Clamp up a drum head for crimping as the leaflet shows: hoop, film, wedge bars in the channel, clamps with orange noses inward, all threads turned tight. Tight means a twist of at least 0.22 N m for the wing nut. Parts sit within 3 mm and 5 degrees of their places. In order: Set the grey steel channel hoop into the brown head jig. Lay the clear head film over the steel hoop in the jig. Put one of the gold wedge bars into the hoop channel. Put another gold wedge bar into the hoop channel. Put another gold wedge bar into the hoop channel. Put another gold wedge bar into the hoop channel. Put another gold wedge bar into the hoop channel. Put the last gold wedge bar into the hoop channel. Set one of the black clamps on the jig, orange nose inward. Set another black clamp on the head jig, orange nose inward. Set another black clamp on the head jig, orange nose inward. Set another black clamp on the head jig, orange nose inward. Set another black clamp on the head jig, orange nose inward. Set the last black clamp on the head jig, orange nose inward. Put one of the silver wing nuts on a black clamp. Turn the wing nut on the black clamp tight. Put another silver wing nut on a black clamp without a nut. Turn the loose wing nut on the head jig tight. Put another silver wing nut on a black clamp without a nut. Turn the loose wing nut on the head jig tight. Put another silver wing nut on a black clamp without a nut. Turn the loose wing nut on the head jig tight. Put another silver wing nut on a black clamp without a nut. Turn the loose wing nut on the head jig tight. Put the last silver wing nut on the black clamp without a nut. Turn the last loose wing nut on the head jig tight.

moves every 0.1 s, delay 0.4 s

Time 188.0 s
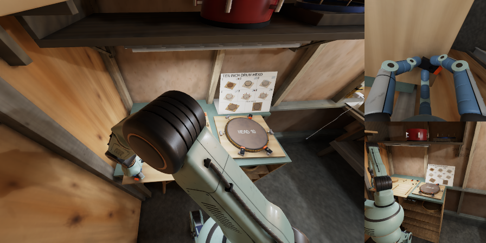C550 R445667303500600500482500402021t500482646i517509646m483509646e499540279 E495550

R557490521500511499500
R557496522500512499500
R558499522500513499500
R558500522500514499500
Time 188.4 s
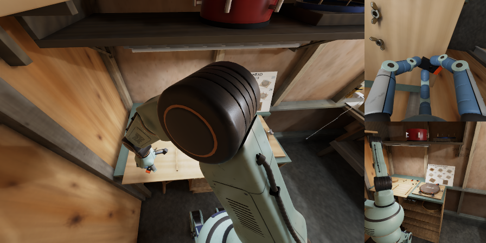C550 R465655309499600500471500404021t500482646i517509646m483509646e515528279 E495550

R557500521500515499500
R558500521500516499500
R558500521500516499500m508497497
R558500520500516499500
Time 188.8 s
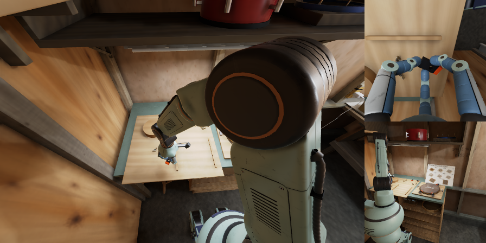C550 R494652320499600500452500412021t500483646i517509646m483509646e532521281 E495550

R558500520500517499500
R559500519500517499500
R559501519500517499500
R559501518501517499500
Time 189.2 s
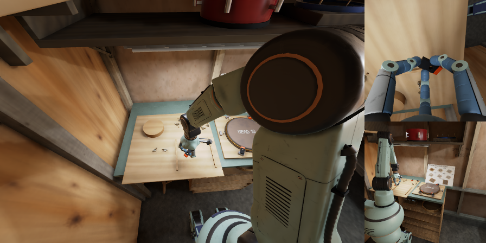C550 R516652328499600500435499424021t500483646i517509646m483509646e540520282 E495550

R559500517501516499500
R559500517500515499500
R559501517500515499500
R559501517500514499500
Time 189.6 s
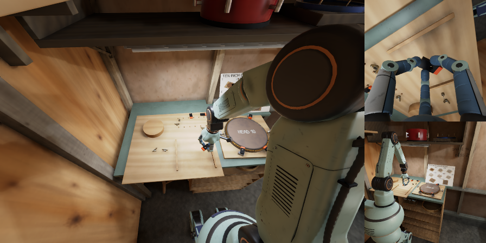C550 R542652337499600499418499443021t500483646i517509646m483509646e551520285 E495550

R560500517500512499500
R560500517500511499500
R560501518500510499500
R559501519501509499500
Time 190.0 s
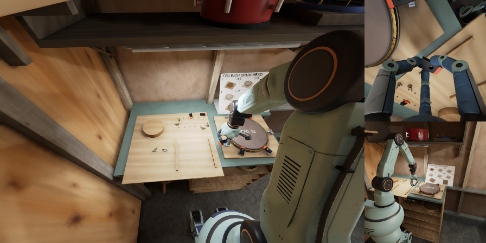C550 R568652344499600500407499464021t500483646i517509646m483509646e561523289 E495550

R559501519501508499500
R558502519500506499500
R559503520500505500500
R559505520500505500500
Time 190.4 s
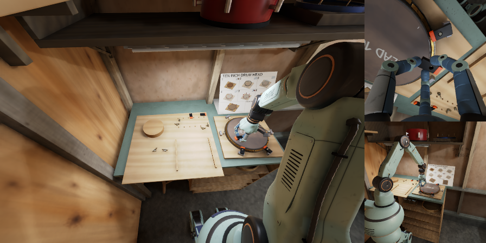C550 R595652351499600500402499481021t500483646i517509646m483509646e572528294 E495550

R558507519501504499500
R557508519501503499500
R552508517500503499500
R540507513
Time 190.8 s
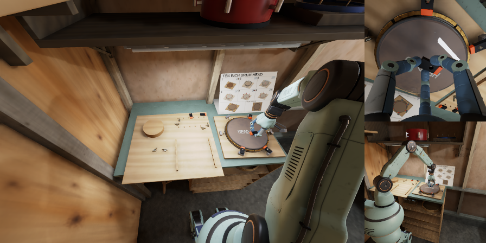C550 R624653361499600500400499492021t500483646i517509646m483509646e589541302 E495550

R527505509501501499500
R513503504
R503501501
hold
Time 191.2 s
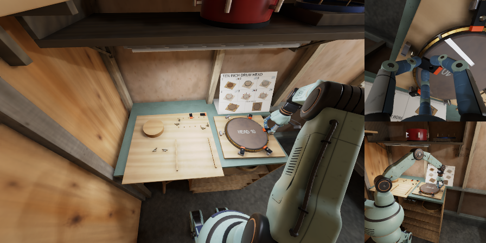C550 R646656368499600499400499496021t500483646i517509646m483509646e600554306 E495550

hold
R500504501502500499500
R500508501503499499500
R500509501
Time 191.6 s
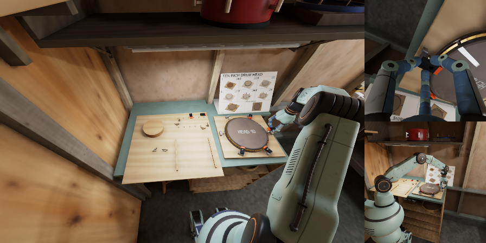C550 R653657370500600500400500497021t500483646i517509646m483509646e604560307 E495550

R500507500
hold
R500501500t500503499i493498498m509497496
hold
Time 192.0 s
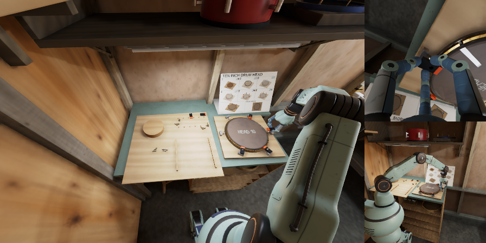C550 R653659370501600503400501496021t500483646i517509646m483509646e604560307 E495550

hold
R500504500t500508496i486494493m514493492
R500508500t500515492i477489487m522488486
R500508500t500518491i474487484m525486484
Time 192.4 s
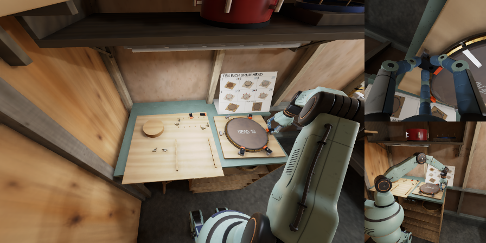C550 R653661370501600503400501496021t500483646i517509646m484510646e604560307 E495550

R500505500t500513493i479490488m520490488
Rt500504498i493497497m507497497
Rt500498500i502501500m499501500
Rt500496500i503502500m497502500
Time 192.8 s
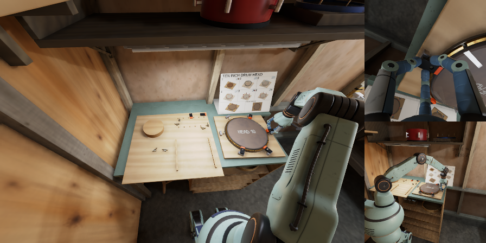C550 R653662370501600503400501496019t500484645i517509646m484509645e605561308 E495550

Rt500494500i505503500m496503500
Rt500493501i505503500m495503500
Ri503503500
Rm498501501
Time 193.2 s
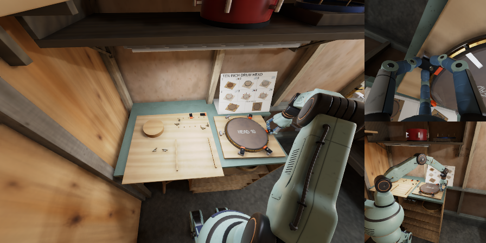C550 R653664370501600503400501496021t500483645i518509646m483509646e605562308 E495550

Rt500498501
hold
R499498500
R497488501500502500500
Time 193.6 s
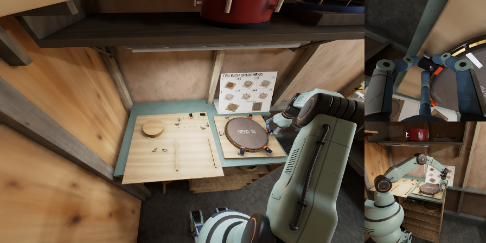C550 R653664370501600503400501496033t500476646i523512646m479512646e605562308 E495550

R492479503500505500500
R475479508499516501500
R456484513499528502500t500494500i505503501m495503500
R445489516499535502500t500484500i514508501m486508500
R441494518499539502500m486508500
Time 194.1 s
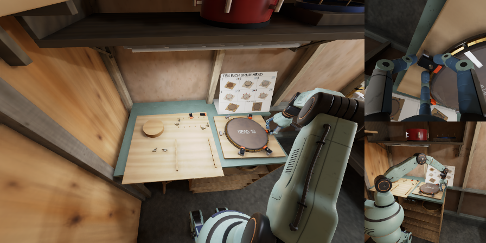C550 R652661371501600503400501498035t500474647i523513646m478513647e604560307 E495550

R440498519498540503500
R441499518498539503500
R442500518498539503500
R441500518498539503500
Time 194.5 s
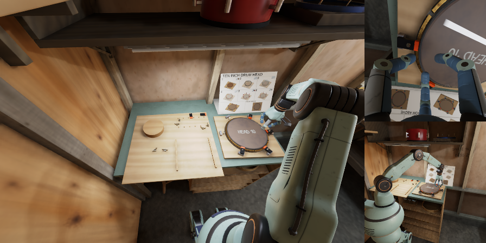C550 R636654376500600502406499534046t500468647i527516647m474515647e595553308 E495550

R441500518498539503500
R440500518497540503500
R440500518497541503500
R441501516496541503500
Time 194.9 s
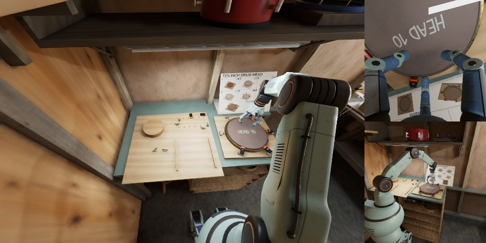C550 R606653385496600501448498585068t500458647i536521647m464521647e580550313 E495550

R441500514496541504500
R440500512496541504500
R439501511495542503500
R440503511494542503500
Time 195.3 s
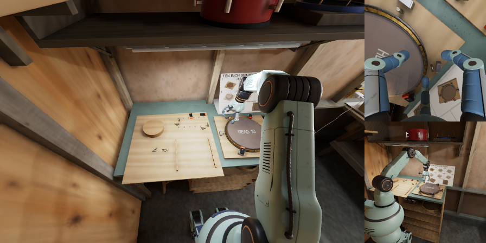C550 R582653391493600500498500600068t500458647i536521647m464521647e571551316 E495550

R441505515494541504500
R442508519494539504500
R446512523494536503500
R451514524494532503500
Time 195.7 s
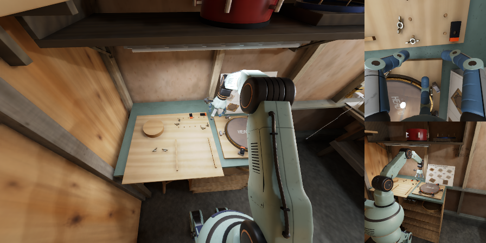C550 R552654398487599499564509577068t500458647i536521647m464521647e557556320 E495550

R463512520495524502500
R477508514497516501500
R488504508499508501500
hold
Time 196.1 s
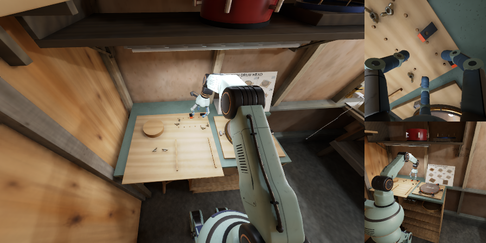C550 R530657405482598498592517535068t500458647i536521647m464521647e549566324 E495550

hold
hold
R498511499
R496521499
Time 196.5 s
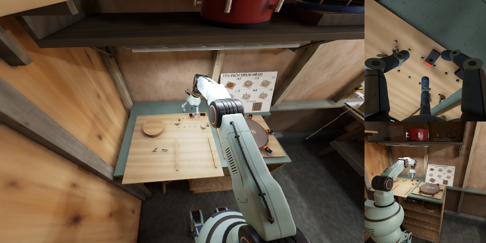C550 R518661411480598498598520508068t500458647i536521647m464521647e544582328 E495550

R496523499
R498518500
R500510500
R500503500
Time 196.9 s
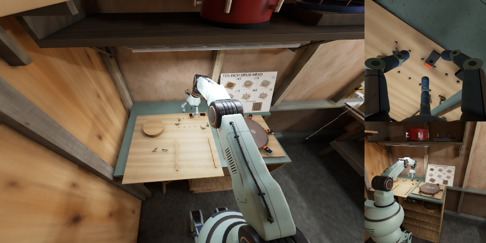C550 R517662411479598498597521508068t500458647i536521647m464521647e544583328 E495550

Rt500506500i496498500m505498500
R500503500
Rt500506500
Rt500506500i496498500m505497500
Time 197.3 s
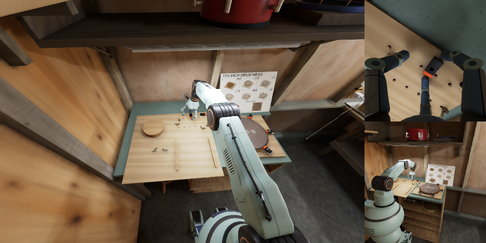C550 R516669411480598498597521509067t500458647i536520647m464521647e543587329 E495550

R499503499i496498500
Ri496498500m505497500
Ri496498500
Ri496498500
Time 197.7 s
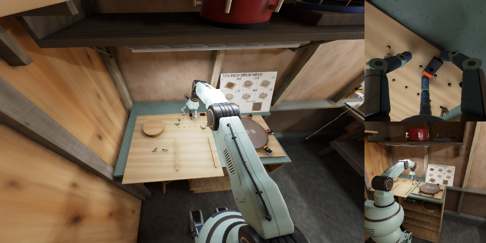C550 R516670411480598498598520509059t500464647i534519646m467519647e543587329 E495550

Rt500504499i497499500m503499499
Rt500500499i496499500m502499500
Rt500499500i496499500
Ri495499500
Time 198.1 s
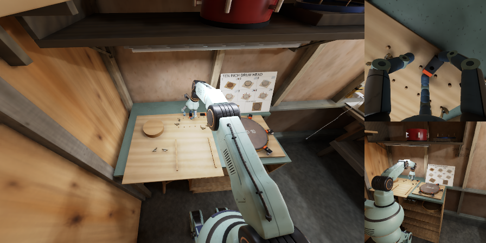C550 R516670411480598498598520509051t500468647i531517646m471516647e543587329 E495550

hold
R500496499i494499500m503500500
R502484498500499500500i494499500
R512470492501493499500i494499500
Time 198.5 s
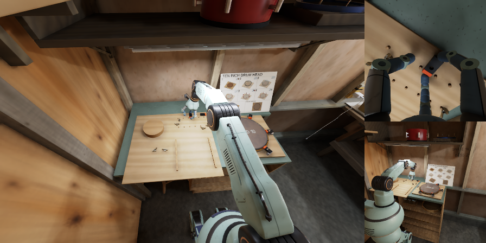C550 R516670411480598498598520509050t500469646i531517646m471516647e543587329 E495550

R526462482501483497500m505499499
R538466474501477497500i494499499
R546477469499475499500m506499499
R543488471498478501500
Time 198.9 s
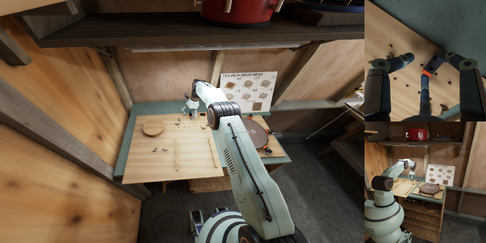C550 R517667410480598498597520509050t500468647i529516647m470516647e543584328 E495550

R533495478498484503500m507499498
R520499486498491502500i494499498
R509500494m508499498
R502500499499499500500i493499498
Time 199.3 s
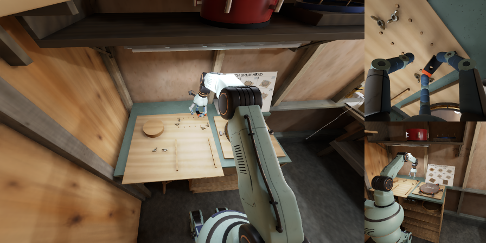C550 R532653401484599494591517539050t500468647i529516648m470516647e550562323 E495550

Ri493499498m508499498
hold
Ri492499498 B500499500
Rm509499498 B500495500
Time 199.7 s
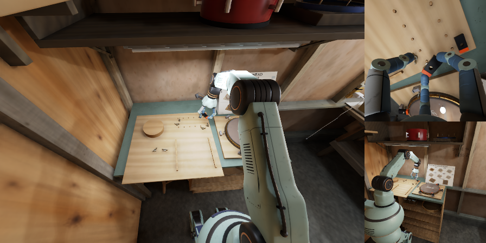C550 R542652394482598490583520552050t500468647i529516647m470516647e555557320 E495550

B500489500
Ri492499497 B501483500
Rm510498498 B501478500
Ri491499497 B501473500
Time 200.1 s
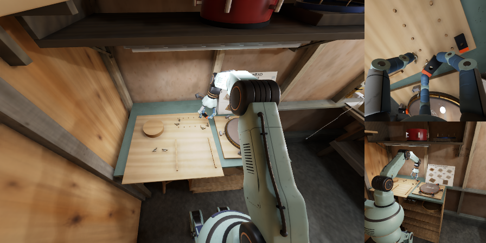C550 R542652394482598489583520552050t500468647i529516647m471516647e555557320 E495550

B501470500
B502467500
Rm510499497 B502466500
Ri490499498 B501465500
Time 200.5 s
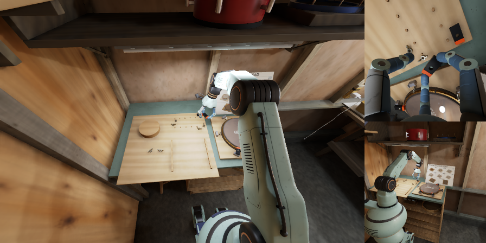C550 R542652394483598489583520552049t500468647i529516646m471516647e553557320 E495550

Rm511499497 B501464500
B501466500
Ri489499498 B501468500
B501471500
